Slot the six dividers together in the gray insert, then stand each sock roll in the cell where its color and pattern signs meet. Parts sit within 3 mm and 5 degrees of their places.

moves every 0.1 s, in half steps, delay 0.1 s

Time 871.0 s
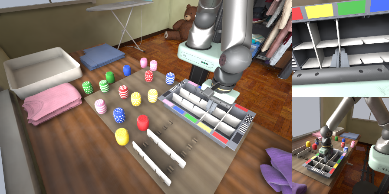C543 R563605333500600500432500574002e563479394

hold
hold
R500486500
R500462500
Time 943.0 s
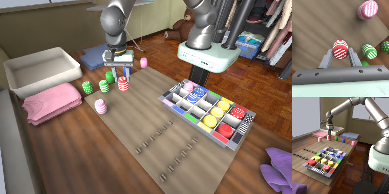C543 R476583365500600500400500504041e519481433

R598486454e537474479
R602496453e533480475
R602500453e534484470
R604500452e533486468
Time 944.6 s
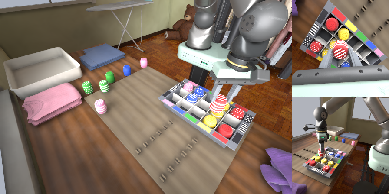C543 R565580324500600500400500504041e550478402

R553522476
R527528487
R509520495
R502506499
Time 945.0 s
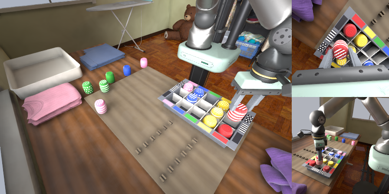C543 R577584319500600500400500504041e555482394

hold
hold
R500522500
R500544500
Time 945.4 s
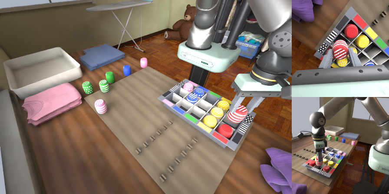C543 R577585318500600500400500504041e555482394

R500554500
R500550500
R500542500
R500528500
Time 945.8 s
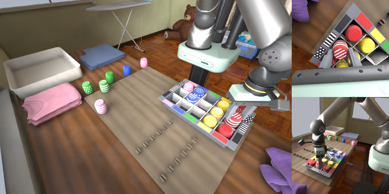C543 R577596319500600500400500504041e554487390

hold
R500504500
hold
hold
R500500500501500502514
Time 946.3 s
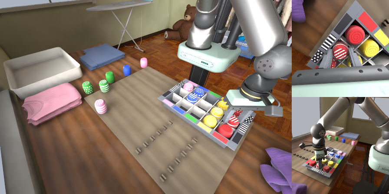C543 R577600319500600500400500504041e554488389

hold
R502502499500500500500
hold
R500488500
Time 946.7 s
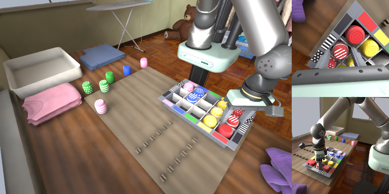C543 R577600319500600500400500504055e555488388

R500466500
R482450503
R448446509
R417460517
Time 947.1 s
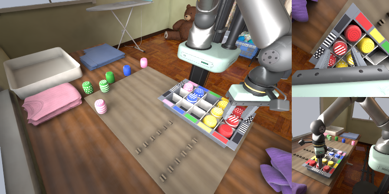C543 R576593319500600500400500504055e554485391

R399482521e448492537
R388498521
R384502523
R387500524
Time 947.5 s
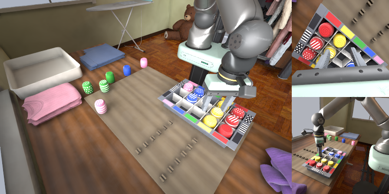C543 R554588323500600500400500504055e544482400

R386500522
R386500522
R386500522
R386500522
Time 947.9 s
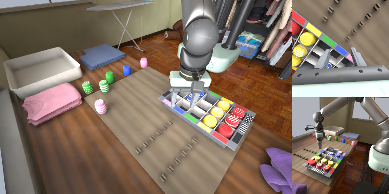C543 R526588329500600500400500504055e532485408

R386502522e454526524
R384500523
R384500523
R386500522
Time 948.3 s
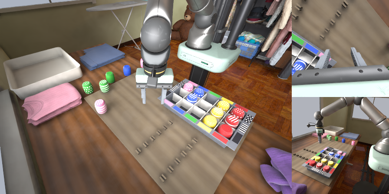C543 R503588333500600500400500504055e524489411

R388502521
R389500523
R386500522
R388502521
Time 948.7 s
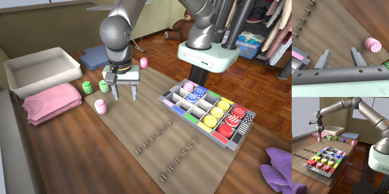C543 R478588338500600500400500504055e516498414

R395506521
R415514517
R444524511
R474524504
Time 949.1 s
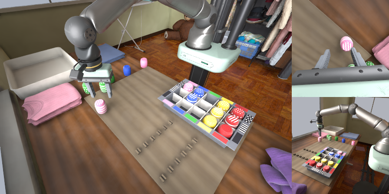C543 R455589343500600500400500504055e509511412

hold
hold
hold
hold
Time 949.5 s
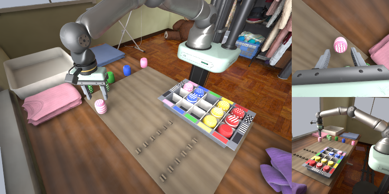C543 R452592343500600500400500504055e508515412

R500518500
R500534500
R499538498
R500532500
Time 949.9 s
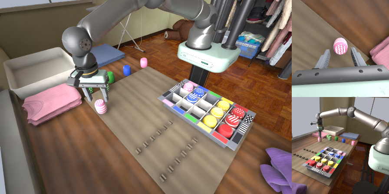C543 R452596343500600500400500504055e507516411

R500520500
R500506500500500500460
R500500500500500500460
R500500500500500500460
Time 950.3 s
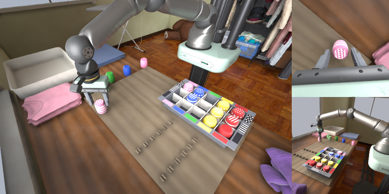C543 R452601343500600500400500504054e507518411

R500500500500500500490
R500496500500500500490e496502506
R500476500500500500490
R501452502
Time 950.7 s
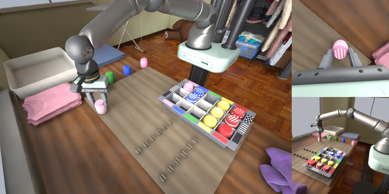C543 R452600343500600500400500504041e507519411

R507424502
R519408504
R552428508
R589462515
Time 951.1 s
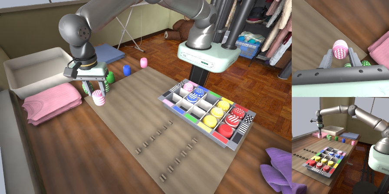C543 R454585343500600500400500504041e509510413

R608486519
R613494521e535424540
R613500521
R613500521
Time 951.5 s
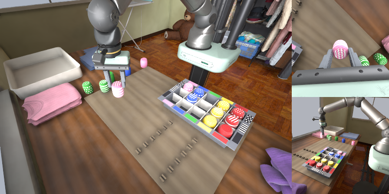C543 R476580347499600500400499504041e516490422

R614500519
R612500519
R612500519
R612500519
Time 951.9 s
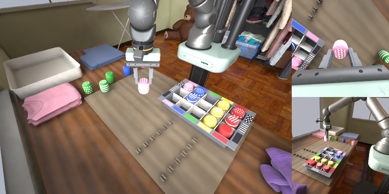C543 R504580352499600500400499504041e530474427

R612500519
R610500520e544466509
R601506519
R586514517
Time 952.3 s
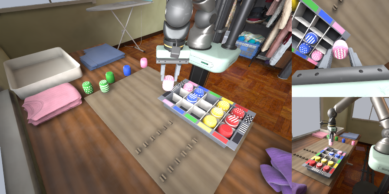C543 R526580356499600500400499504041e538468429

R559522510
R529528504
R511520502
hold
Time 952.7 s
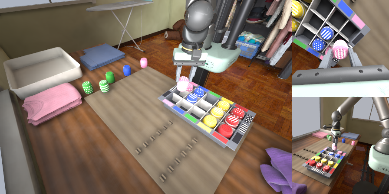C543 R540585359500600500400500504041e543466427

R500500500
hold
hold
hold
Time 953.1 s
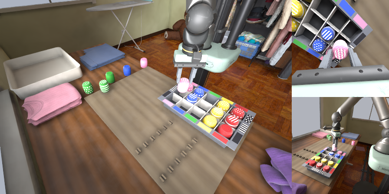C543 R540585359500600500400500504041e543466426

R498522501
R498544501
R500554500
R502550499
